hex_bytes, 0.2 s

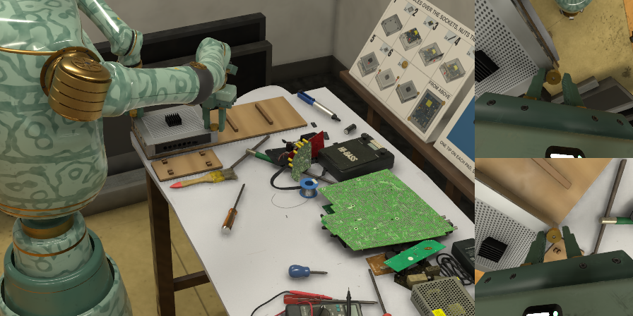R -63 1099 1775, 0 100 0, 94 0 -34, 31. L -288 1100 1848, 1 100 -1, -92 1 38, 31. Base. Camera 1159, 0 56 83, 100 0 0

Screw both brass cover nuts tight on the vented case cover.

7F47FA8047FC7FB321B878087FA7F87F87EF327B6B800800800
